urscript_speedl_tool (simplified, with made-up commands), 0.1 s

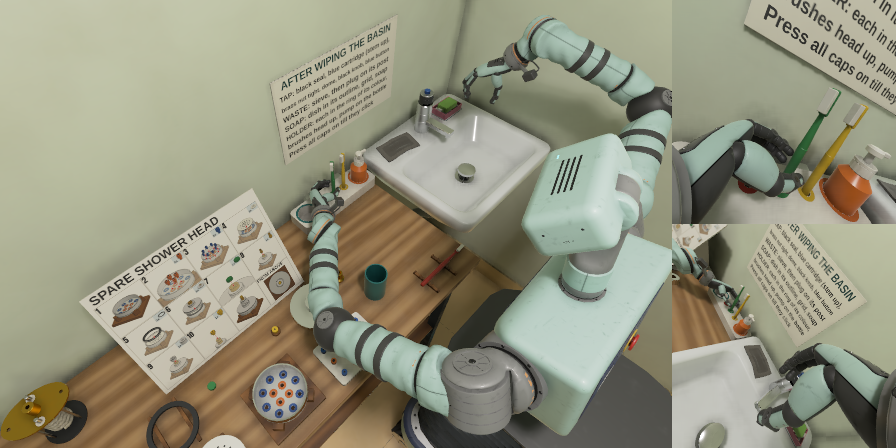R 355 656 900, 0 100 0, -89 0 45, 52, tips 12 7 105, 17 71 106, 3 71 105. L -43 887 804, 54 30 79, 82 2 -57, 24, tips 13 -21 105, 20 -57 105, 5 -58 106. Base. Camera 968, -3 80 60, 100 4 0

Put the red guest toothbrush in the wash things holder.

right: speedl(in_tool([0.000, 0.000, 0.000, 0.00, 0.00, 0.00]), a=5)
right: rq_move(91)
right: set_thumb([0.000, 0.000, 0.000])
right: set_index([0.000, 0.000, 0.000])
right: set_middle([0.000, 0.000, 0.000])
left: speedl(in_tool([0.026, 0.009, -0.054, 0.00, 0.00, 0.00]), a=5)
left: rq_move(179)
left: set_thumb([0.000, 0.000, 0.000])
left: set_index([0.000, 0.000, 0.000])
left: set_middle([0.000, 0.000, 0.000])
set_base([0.000, 0.000, 0.00])
